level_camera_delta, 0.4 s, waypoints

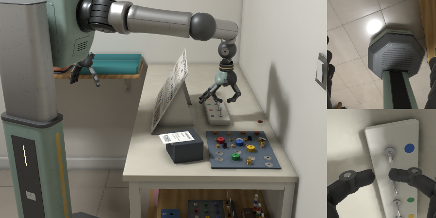R 259 629 1646, 0 100 0, -100 0 9, 16, tips 0 -18 129, 23 102 129, 0 16 131, -23 102 129. L -408 645 2006, 0 100 0, 90 0 -44, 126, tips 0 76 145, 23 -74 147, 0 -74 147, -23 -74 147. Base. Camera 721, 0 37 93, 100 1 0

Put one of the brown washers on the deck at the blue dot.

R536498500500557500513t500493500i500500500m500507500r500500500 L500500500 B500500500
